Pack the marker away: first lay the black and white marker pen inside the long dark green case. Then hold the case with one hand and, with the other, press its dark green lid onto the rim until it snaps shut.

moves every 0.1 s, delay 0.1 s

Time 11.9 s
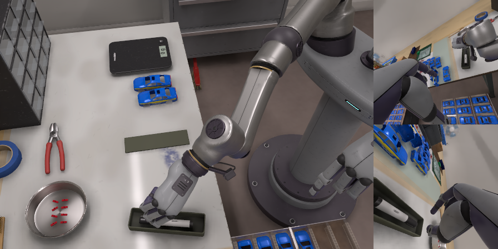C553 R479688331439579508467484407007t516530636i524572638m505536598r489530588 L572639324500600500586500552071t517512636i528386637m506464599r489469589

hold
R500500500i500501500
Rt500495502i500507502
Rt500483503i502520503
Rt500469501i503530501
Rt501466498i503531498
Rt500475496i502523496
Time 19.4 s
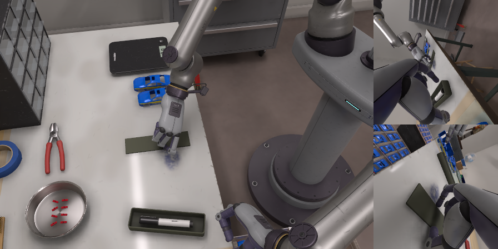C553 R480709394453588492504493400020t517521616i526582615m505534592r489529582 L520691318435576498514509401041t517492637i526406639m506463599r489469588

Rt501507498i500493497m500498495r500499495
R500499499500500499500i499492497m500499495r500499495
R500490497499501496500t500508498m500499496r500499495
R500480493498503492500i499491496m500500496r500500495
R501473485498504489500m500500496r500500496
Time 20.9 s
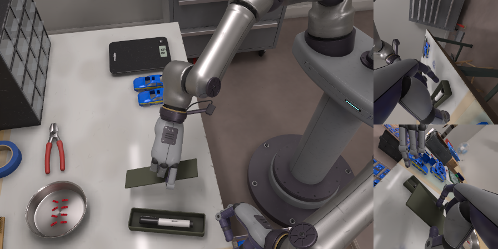C553 R486691355477597493488490401018t516522617i526583614m506532579r489528571 L520691318435576498514509401041t517492637i526406639m505463599r489469588

R507509459501503506500
R506513461502503509500
R506515465503504511500
R503514475503505512500
R501512483503504513500
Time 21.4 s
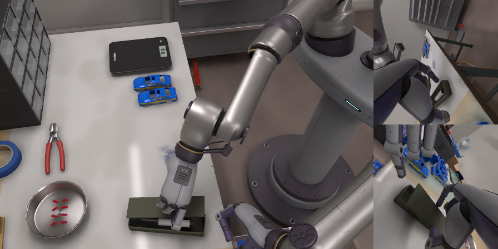C553 R489697335464593500483493402018t516522617i526583614m506532579r489528571 L520691318435576498514509401041t517492637i526406639m505463599r489469588

R502509487502502511500
R503506492500501506500
hold
hold
hold
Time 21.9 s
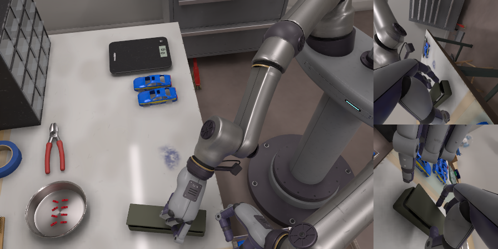C553 R490699331453588504480493402018t516522617i526583614m506532579r489528571 L520691318435576498514509401041t517492637i526406639m505463599r489469588

Rt502509498i499491497r500500499
hold
R500502500
R500504500
R500506500500500499500
R500506499t501508498i499492497
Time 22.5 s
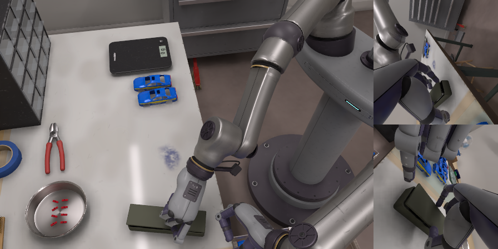C553 R490700331453588503480493402018t517522617i526582615m505532579r489528570 L520691318435576498514509401041t517492637i526406639m506463599r489469588

R501504499500500499500t501504499i500496499
Rt500499500i500500501
Rt500499501i500501503
Rt500497501i500502504
Rt500496502i500503506
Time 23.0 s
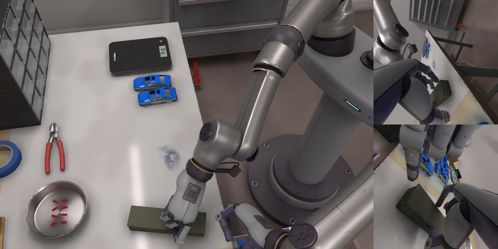C553 R490702331454589503480493402019t517521617i526583616m506532579r489528570 L520691318435576498514509401041t517492637i526406639m505463599r489469588

R500501500t500494505i500505509
Ri500505509
Rt500497504i500504507
Rt500499503i500501502m500500502r500500502
Ri500499498m500501508r500500508
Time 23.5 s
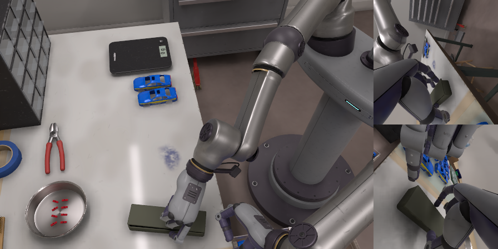C553 R490702331454589503480493402029t517514622i526589628m505532579r489528570 L520691318435576498514509401041t517492637i526406639m506463599r489469588

Rm500502510r500501511
Rm500503510r500502510
Rt500500499i500500499m500503510r500502509
Rm500503509r500502507
hold
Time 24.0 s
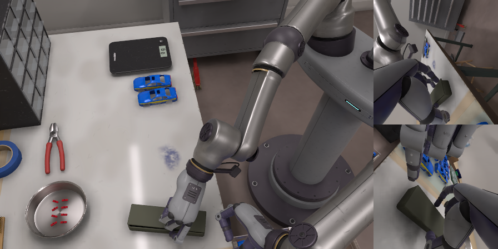C553 R490702331454589503480493402030t517514624i526588626m506534592r489529583 L520691318435576498514509401041t517492637i526406639m505463599r489469588

R499492500 L498505506500500501500t500499500i500501500
R499482500t500499502i500501502r500500501 L495512514500500503500t500501500i500499500
R497478507500501496500t500496508i500505509 L493516519500500504500t500499500i500501500
R494482518500501492500t499495509 L492517520500500505500t500494500i499506500m500501497r500501497
R493493522499500490500 L491515517500501505500t500488499i499512499m500502495r500502495
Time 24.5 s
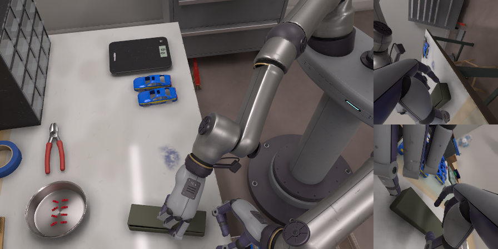C553 R489696332456590503479494402034t517513627i526590629m506536598r489531588 L518696323432573497514509401041t517492637i526406639m506463599r489469588

R493505522499501489500t500499502 L490514513500501505500t500501500i500499500m500501500r500500499
R496508515500501492500 L488511508t500505500m500499503r500499503
L487509504t500506500
L487507501
L488507501
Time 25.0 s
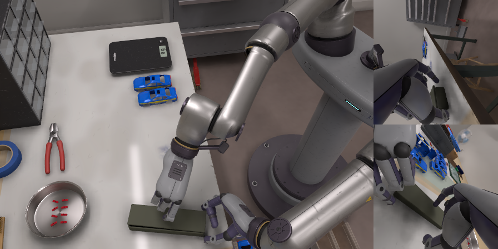C553 R487696340469595502478495403038t517509633i526593634m506536598r489531588 L512702329427569498512510401038t517490637i526408639m505464598r489470588

L492504501
L496502500500499501500
hold
L500501500500500500500t502498500
Lt501494500i499504499
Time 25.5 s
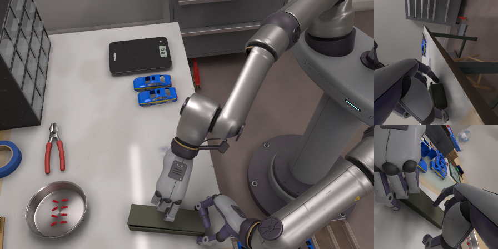C553 R487696340469595503478496403038t517509633i526593634m505536598r489531588 L508704329427568497513510401039t515490637i526407639m505463599r489469588

hold
Lt501495500i500504500
Lt501496500i499505500
hold
Lt501497500i500505500
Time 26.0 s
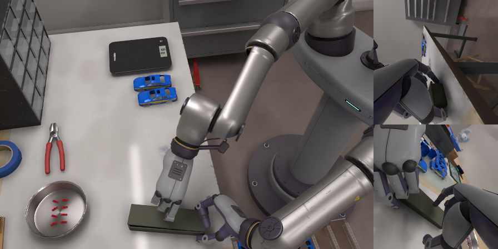C553 R487696340469595503477496403038t517509633i526593634m505536598r489531588 L508704329427568498512510401031t515485637i526411638m506463599r489469588

Lt501497500i500505500
Lt501497500
Lt501497500i500505500
Lt501496500i500505500
Lt501501500
Lt501497500m500500499r500500499
Lt501492499i499509498m500502495r500501496
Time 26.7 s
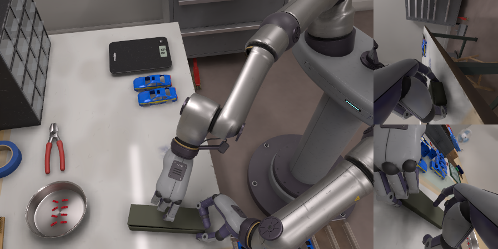C553 R487696340469595503477496403038t517509633i526593634m506536598r489531588 L508704329427568498512510401025t516482637i525416638m506463599r489469588

Lt501487498i499513497r500502495
Li499513498m500502495r500501495
Lt501487498i499513498m500502495r500501495
Lm500502495r500501495
Lm500502495r500501495
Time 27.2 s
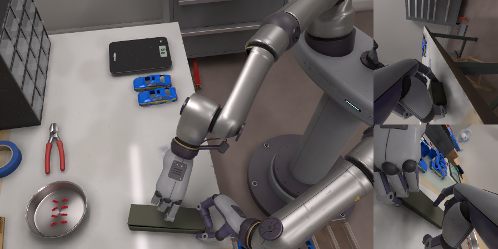C553 R487696340469595503478496403038t517509633i526593634m506536598r489531588 L508704329427568498512510401021t516480636i525417638m506466591r489471581

Lm500501495r500501495
R500501501500499500500 Lm500501495r500501495
R500503503500498500500 Lm500501495r500501495
R499504504500498500500 Lm500501495r500500496
R499504504
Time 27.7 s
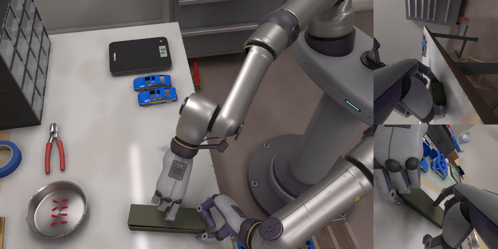C553 R487697341469595502479496402038t517509633i526593634m506536598r489531588 L508704329427568498512510401020t516480636i525417638m505469583r489473573

R500504502500499500500 Lm500500497r500499498
R500504500
R500506500
R500500501 L500500500500500500500
hold
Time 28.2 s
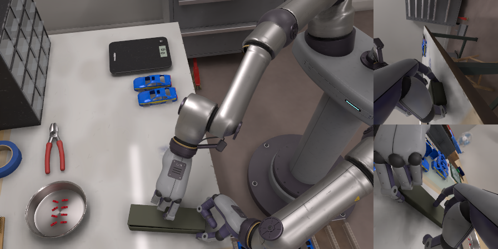C553 R487698342469595501481495402038t517509633i526592634m505536598r489531588 L508704329427568498512511401020t516480636i525417638m505469579r489472571

hold
hold
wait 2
R501501500
hold
R500502499
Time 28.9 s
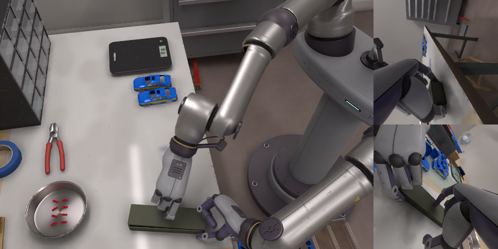C553 R487698342469595502480495402038t517509633i526593634m505536598r489531588 L508704329427568498512511401020t516480636i525417638m506469579r489472571

R500502498
R500501497
Ri500501500
R501501499
hold
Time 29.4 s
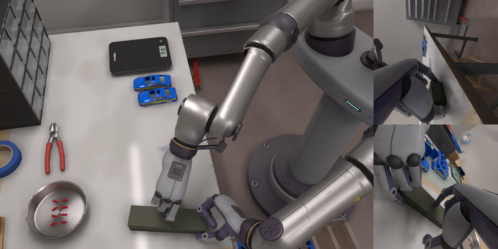C553 R487698341469595502480495402038t517509633i526592634m505536598r489531588 L508704329427568498512511401020t516480636i525417638m505469579r489472571

Rt499500500i500501500
hold
R500501500t499500500
R500502499i500502500
hold
R500504499
R500505500
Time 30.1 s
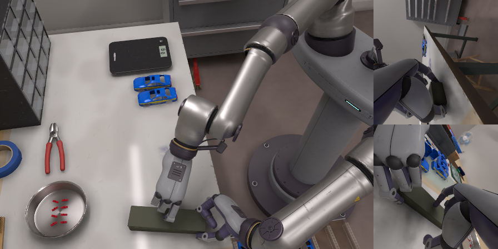C553 R487698341469595501480495402038t516509633i526592634m506536598r489531588 L508704329427568498512511401020t516480636i525417638m506469579r489472571

R500507501
R501509501i500503501
R501511502
R501513502i500504501
R500500500500500500500i500505501
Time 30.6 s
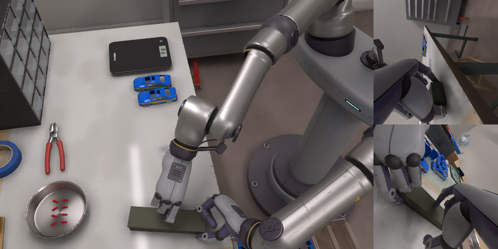C553 R487698340469595500481493402037t516509633i526590633m506536598r489531588 L508704329427568498512511401020t516480636i525417638m506469579r489472571

Ri501507502
hold
R500501500i500500499
Ri500500499
hold
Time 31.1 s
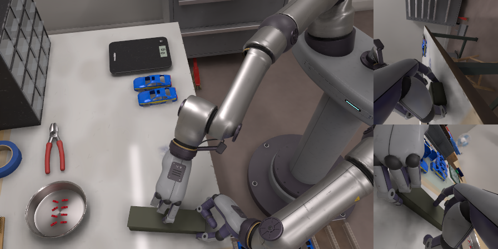C553 R487698340469595499481493402039t516510633i527594635m505536598r489531588 L508704329427568498512511401020t516480636i525417638m506469579r489472571

Ri500499500 Lt502488498i499512498m500499499
R500493501 Lt501495499i500505499m500500499
R501482503 Lt500501500i500499500m500500501
R502471509i500499500 Lt500501500m500500501
R504467517 Lt500501500i500498500
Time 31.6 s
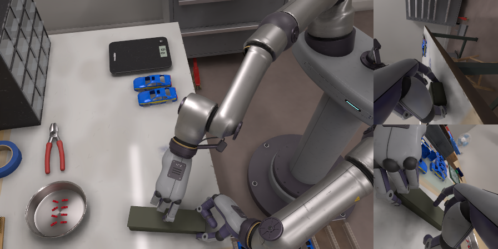C553 R487695340469595500481493402039t516510633i526594634m505536598r489531588 L508704329427568498512511401022t516481636i525416638m506468579r489472571

R506466524 Lt500502500i500498500
R508469529 Lt500504500i500496500
R509472531 L507493498t501510500i501491500m500499509r500500508
R510476530 L518482496i501493500m500498513r500499510
R509479525 L525472487m500498513r500498510
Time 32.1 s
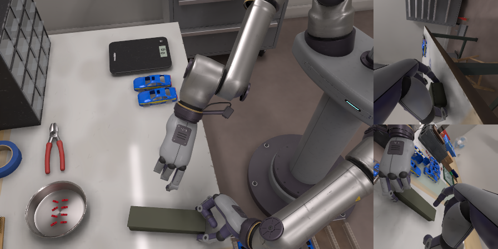C553 R490677353468595500481493402038t516509633i526593634m505536598r489531588 L509703329427568498512511401030t516486637i526410638m506468582r489472573

R506483520 L527466478m500497509r500498509
R504491511 L526465471m500497506r500499507
R502497505 L522467468r500499505
L518473470m500499502
R501500500 L515478479
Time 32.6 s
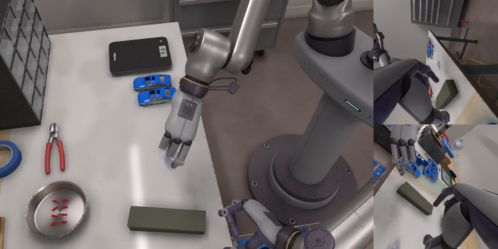C553 R493670362469595500481493402038t516509633i526593634m505536598r489531588 L523686317427568498513510401040t517492636i526406638m505464597r489470587

L510486487
hold
hold
L500500500
hold
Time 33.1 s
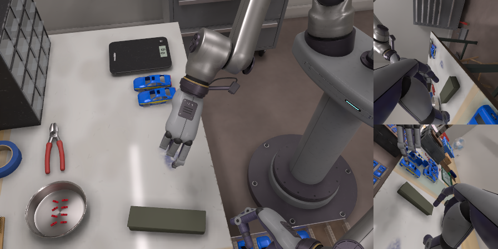C553 R493670362469595500481493402038t516509633i526593634m505536598r489531588 L527679311427568498512511401041t517492636i526406638m505464598r489469588

hold
hold
hold
hold
hold
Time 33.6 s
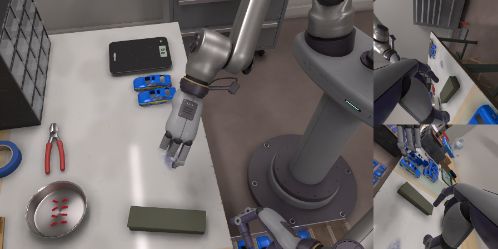C553 R493670362469595500481493402038t516509633i526593634m505536598r489531588 L527679310427568498512511401041t517492636i526406638m505464598r489469588

hold
hold
hold
hold
hold
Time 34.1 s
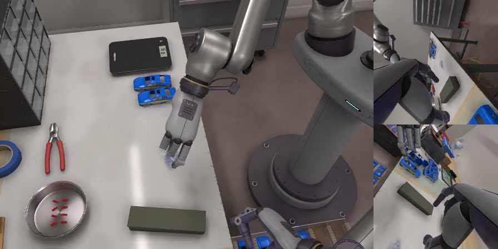C553 R493670362469595500481493402038t516509633i526593634m505536598r489531588 L527679311427568498512511401041t517492636i526406638m506464598r489469588

done
